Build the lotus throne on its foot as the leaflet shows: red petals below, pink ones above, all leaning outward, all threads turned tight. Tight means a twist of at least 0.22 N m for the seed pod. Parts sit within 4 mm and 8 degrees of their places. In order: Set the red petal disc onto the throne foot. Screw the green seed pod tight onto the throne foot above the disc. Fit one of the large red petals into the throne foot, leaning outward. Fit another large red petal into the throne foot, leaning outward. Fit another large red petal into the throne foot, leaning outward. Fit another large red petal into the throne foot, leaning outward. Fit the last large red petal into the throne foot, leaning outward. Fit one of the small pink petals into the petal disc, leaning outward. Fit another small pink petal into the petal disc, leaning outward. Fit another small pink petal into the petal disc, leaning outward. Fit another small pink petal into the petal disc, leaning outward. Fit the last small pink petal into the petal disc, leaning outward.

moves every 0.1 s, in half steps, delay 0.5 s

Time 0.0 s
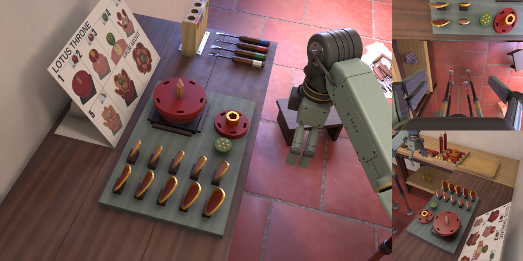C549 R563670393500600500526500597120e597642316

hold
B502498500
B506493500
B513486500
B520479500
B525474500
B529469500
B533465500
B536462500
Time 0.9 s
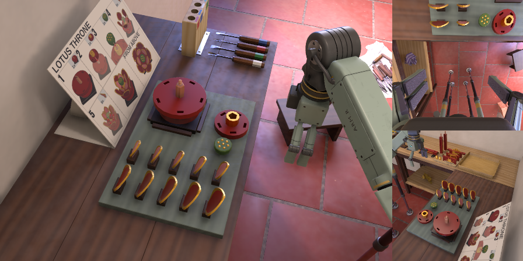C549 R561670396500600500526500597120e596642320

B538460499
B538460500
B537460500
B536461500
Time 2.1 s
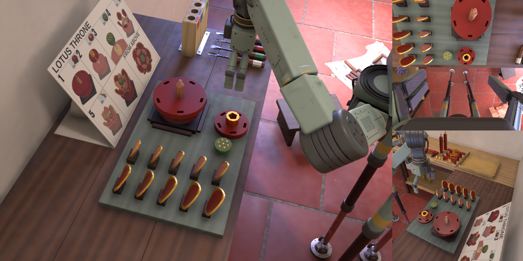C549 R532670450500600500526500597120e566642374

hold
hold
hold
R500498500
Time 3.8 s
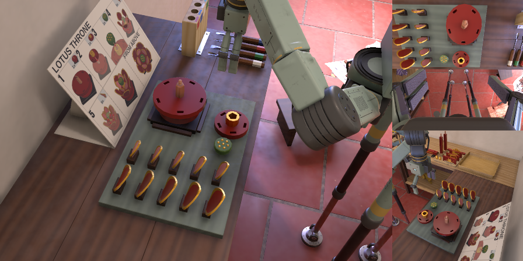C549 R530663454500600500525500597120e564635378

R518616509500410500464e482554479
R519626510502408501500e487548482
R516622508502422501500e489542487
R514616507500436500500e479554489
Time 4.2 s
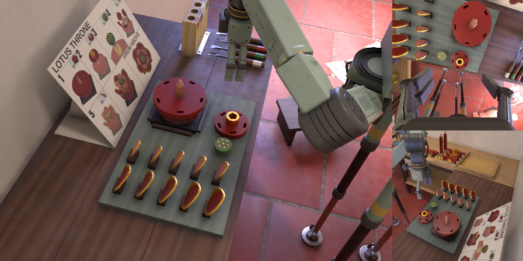C549 R532676455500600499487500599092e567636375

R509578505500460500500
R504542502502478501500
R503516499
hold
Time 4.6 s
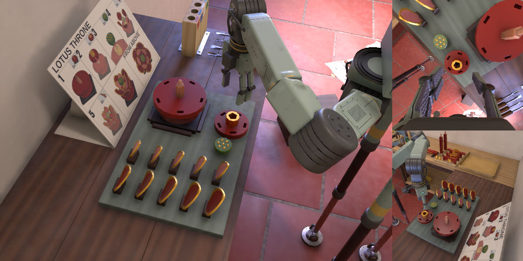C549 R536702457500600500430500572056e563647372

hold
hold
R498508499
R497518501
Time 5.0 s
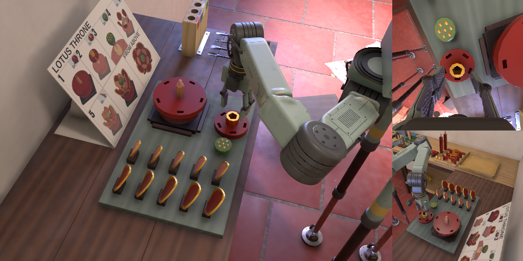C549 R537714458500600500417500556056e561652371

R497530501
R496538500500498500500
R498536499
R500526500498500499460
R500514500500500500460
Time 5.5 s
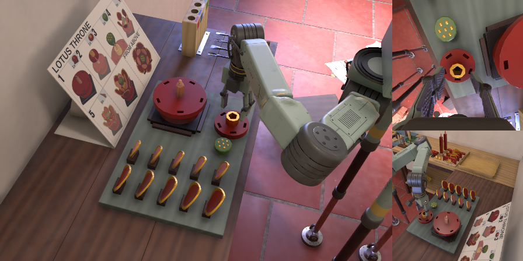C549 R537715458500600500417500556056e561653371

R498506499500500500460
R500502500500500500460
R500500500500500500460
R500500500500500500490
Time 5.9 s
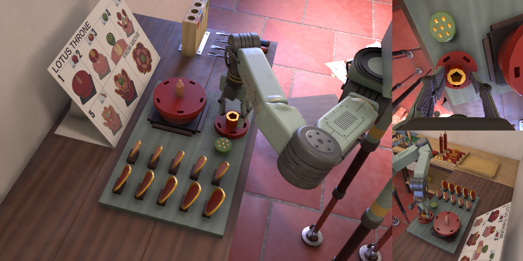C549 R536723458500600500417500556056e559656371

R500500500500500500490
R500500500500500500490
hold
hold
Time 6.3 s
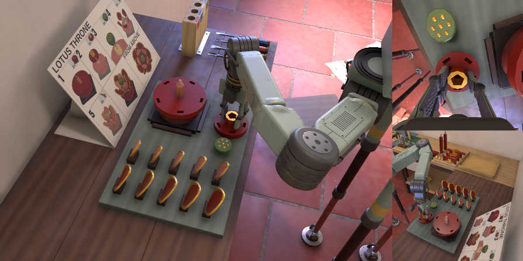C549 R536724458500600500417500556038e559656371

hold
R500490500
R500474500
R495442502500502500500
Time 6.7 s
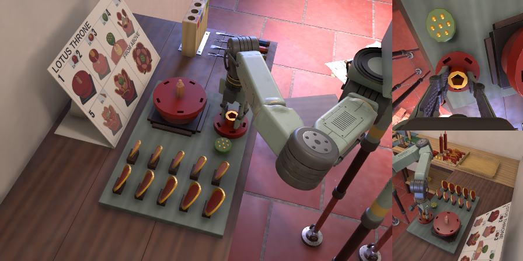C549 R536724458500600500417500556037e559656371

R487410502500504500500
R468388510500514500500
R446384517500526500500
R419398525500536500500
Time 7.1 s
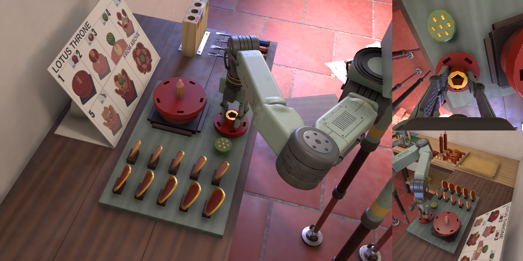C549 R536721458500600500417500556037e560655371

R404424528500544500500
R396446531500548500500
R398464530499546502500
R408482528499540502500
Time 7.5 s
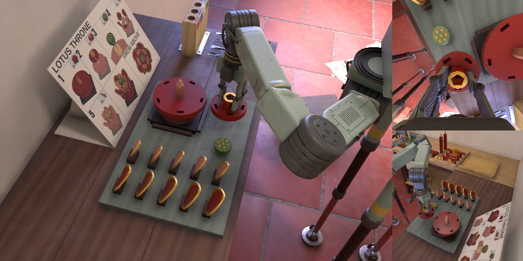C549 R529699460500600500423500564037e559648375

R424496523499534502500
R450504514501522503500
R475508505501512503500
R490506502
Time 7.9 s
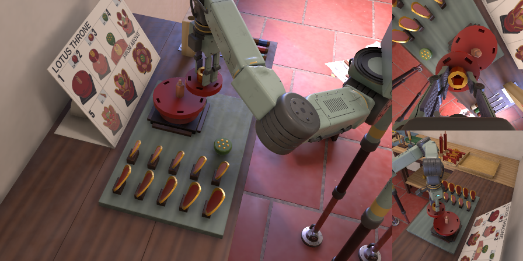C549 R508686466502600500448501586037e547647388

hold
hold
hold
R504512502
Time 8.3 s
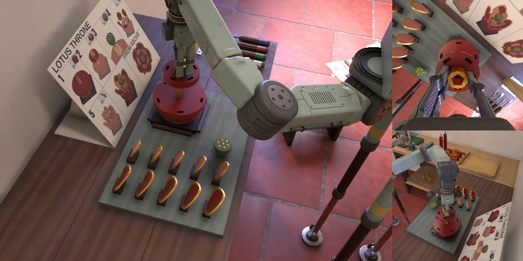C549 R497686469501600500464500593037e542649395

R506526501497498501500
R504532500
R500530500500500500500
R500526500
R500524500
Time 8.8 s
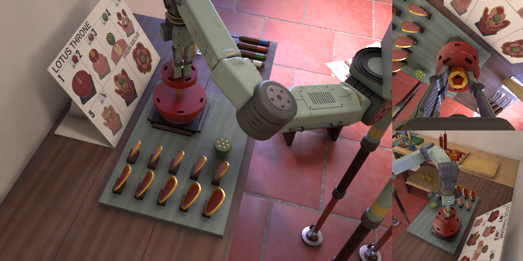C549 R497686470500600500465500594037e541650395

R500526500
R500534500
R500536500
R500536500
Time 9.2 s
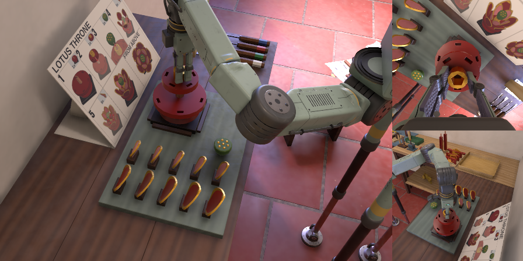C549 R497693470500600499464501593037e541653394

R500528500
R501518498
R501508498
R500504500
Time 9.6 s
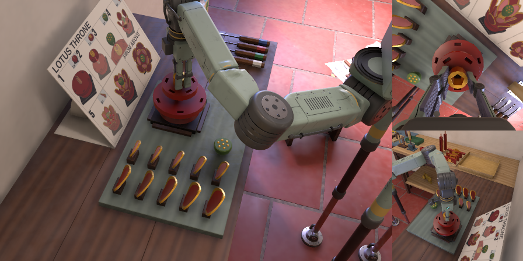C549 R498700470500600499464501593037e540656393

hold
hold
R500504500500500500513
hold
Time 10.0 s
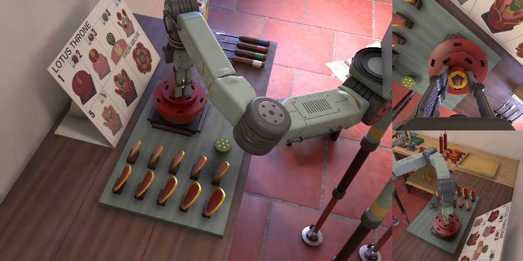C549 R498705470500600499464501593037e540658392

hold
hold
hold
hold
hold
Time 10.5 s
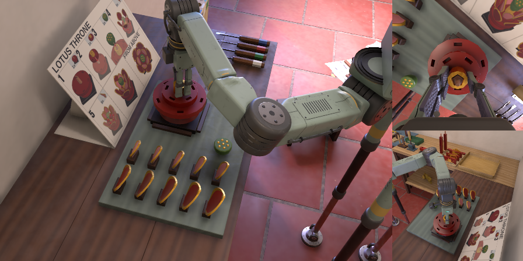C549 R498706470500600499465501593044e540659392

hold
R500490500500500500516
R501474498500496500500
R506450492500484500500
R516434483500470500500
R528444469500446500500
R539468457500424500500
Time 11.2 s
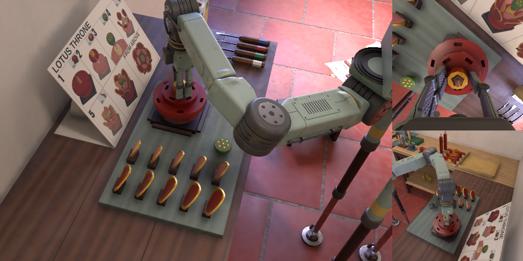C549 R498705470500600499464501593050e540658392

R544494446500408500500e557464449
R548512444501404498500
R548524444501402498500
R548534444500400500500e554506445
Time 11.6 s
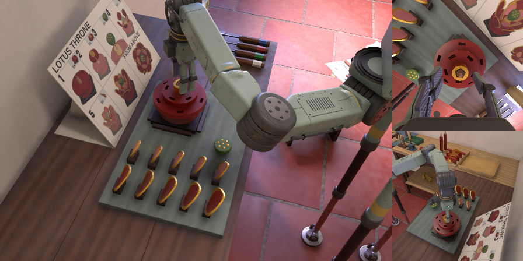C549 R500694467500600500449500586066e544651389

R548542444498398499500e553516447
R548552444501398498500
R548558444501402498500e558524449
R547562446500404500500e555532452
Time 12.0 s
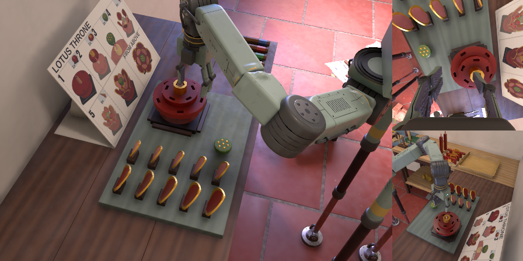C549 R510694456500600500407500536066e557645378

R540560454500416500500
R534552461498430499500
R522530475498456499500
R511516488500478500500
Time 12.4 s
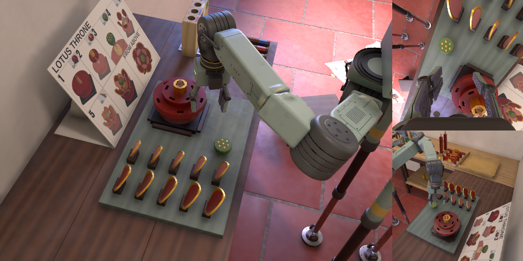C549 R520704444500600500408500462066e570649366

R503506495500492500500
hold
hold
R499508502
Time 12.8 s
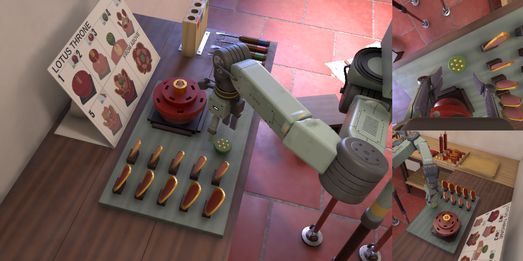C549 R528716434500600500443500418066e580651360

R501520503501500498500
R503534504
R503542504
R501538503
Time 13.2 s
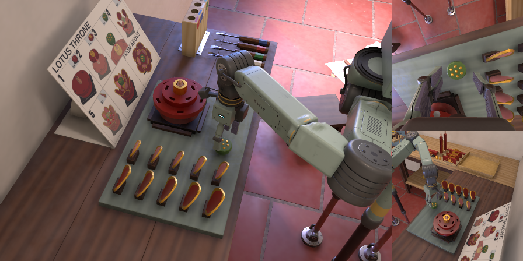C549 R529717433500600500449500414066e581651360

R501528503500500500460
R502518501500500500460
R500508500500500500460
R500502500500500500460
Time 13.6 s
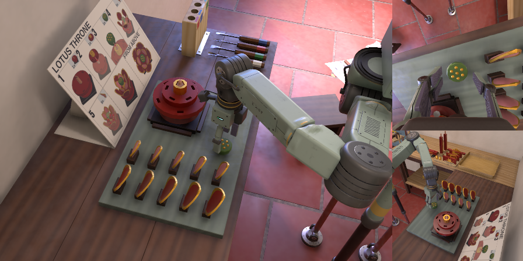C549 R529722434501600500448500414066e579653359

R500500500500500500460
R500500500500500500490
R500500500500500500490
R500500500500500500490
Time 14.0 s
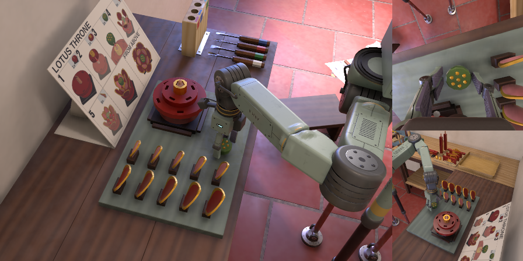C549 R529728434501600500449500414055e578655359

hold
hold
R496484503500494500500
R491462509500484500500
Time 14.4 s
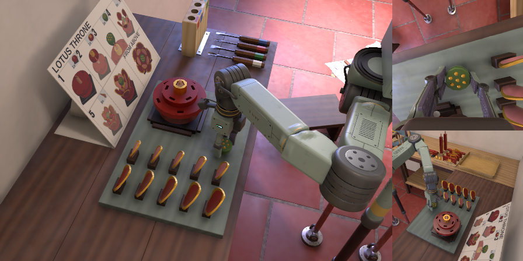C549 R529728434501600500449500414049e578655359

R479434523500458500500e481472519
R467412537500432500500e465474527
R457410547500412500500e446484537
R453420554498402499500e434492544
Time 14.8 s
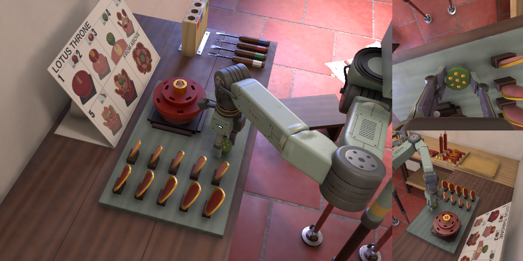C549 R529727434501600500449500414049e578654359

R449430559498394499500e435478554
R449440559499392502500e441478557
R449448559499392502500e448478556
R450460555500394500500e449486557
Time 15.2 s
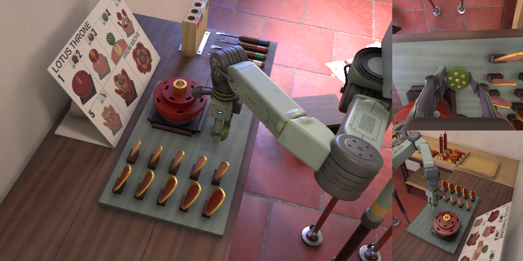C549 R524712440500600500485500401049e571649365

R449470557500392500500e449494557
R449478557499394502500e452494561
R455484551499406502500e467482555
R464488542499420502500
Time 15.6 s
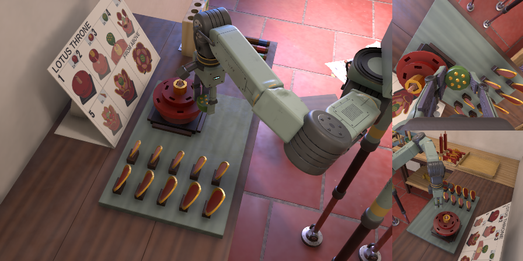C549 R513697453501600500560499420049e558645377

R477494526500448500500
R488498514502474501500
hold
hold
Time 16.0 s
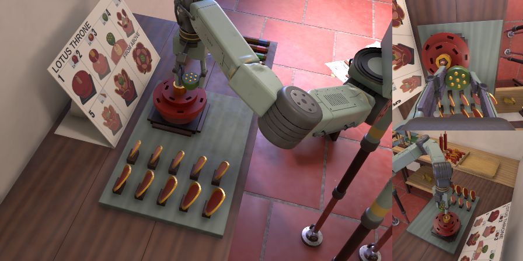C549 R502691465501600500599499485049e548642390

R500500500500500500500
hold
hold
R499508497499500502500
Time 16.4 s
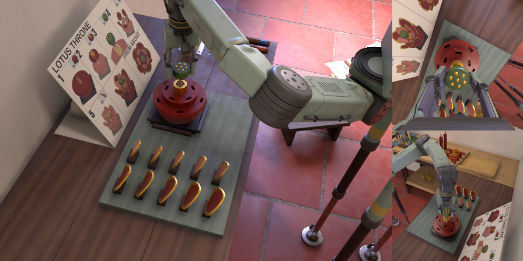C549 R498690470501600500598499519049e546639395

R499516497
R499520497
R500520500
R500516500
R500510500
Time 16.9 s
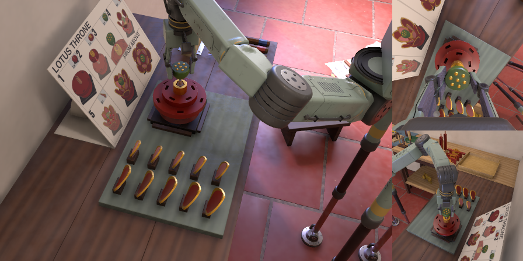C549 R498690470500600500598500519049e546640395

R500506500
hold
hold
R498506499500546500500
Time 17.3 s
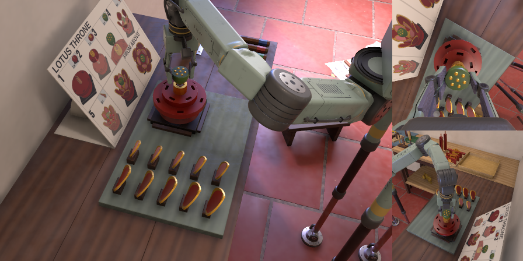C549 R497694470500600500598500519049e546641394

R498506499500592500500
R498506499500608500500
R498506499500610500500e485542494
R498506499500612500500
R498506499500610500500
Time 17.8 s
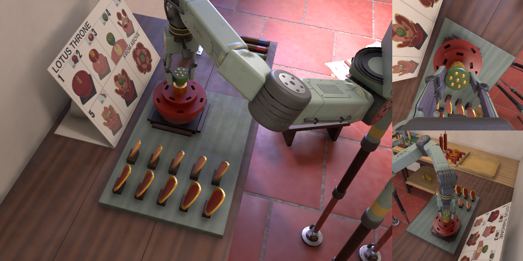C549 R498695470500600500599500515049e546642394

R498506499500612500500
R496506498501612498500
R496506498501612498500e499508497
R496506498502612501500
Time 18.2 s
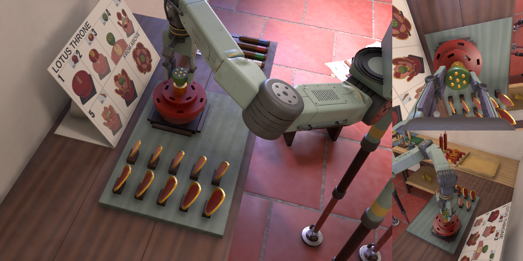C549 R498695470500600500580500439049e543650393

R496506498502612501500e501500498
R496506498500610500500e504494497
R496506498502612501500
R496506498500614500500e501500498
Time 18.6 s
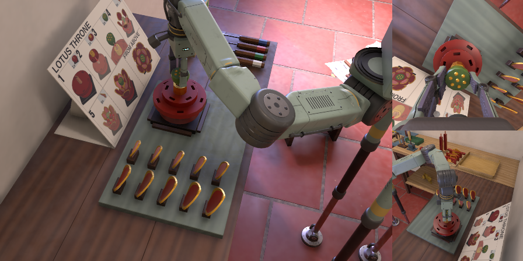C549 R498695470501600500509500400049e541654393

R496506498500612500500
R496506500501610498500e497506501
R496506500501610498500e502494501
R496506500500612500500
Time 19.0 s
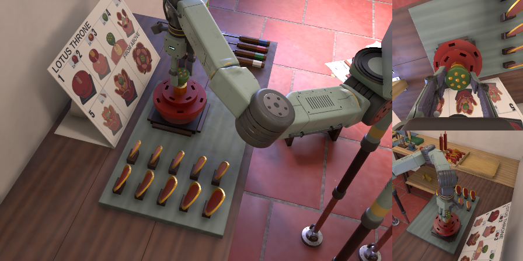C549 R498695470501600500432500426049e541654393

R496506500500614500500e497508501
R496506500500612500500e502494501
R496506500500612500500
R496506500500612500500e501500498
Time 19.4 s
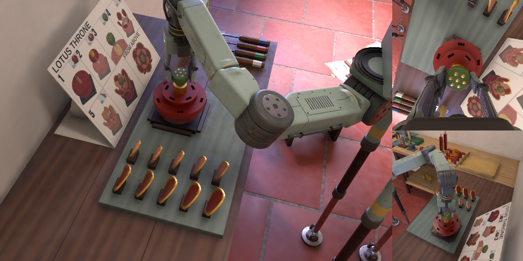C549 R498695470501600500400501500049e541653393

R497506501500612500500e499498502
R497506501500614500500
R497506501500614500500e497506501
R497506501500614500500e503494499
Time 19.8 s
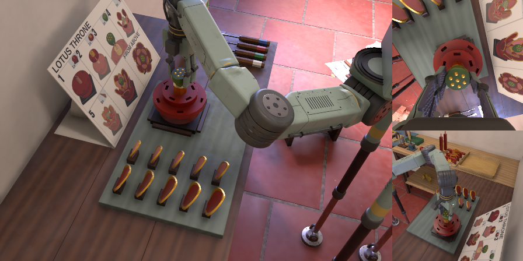C549 R498695470501600500425501567049e541653393

R497506501500612500500
R497506501500606500511
R499506502501568498500
R499504502500530500500
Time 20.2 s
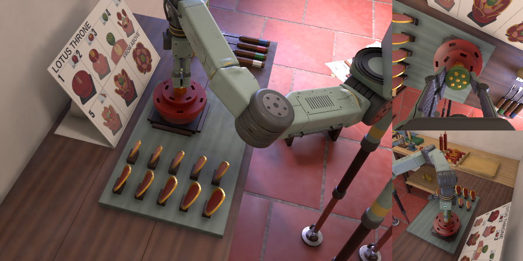C549 R498695470500600499509501600049e541654393

R500500500
R500498500500500500500
R500500500
hold
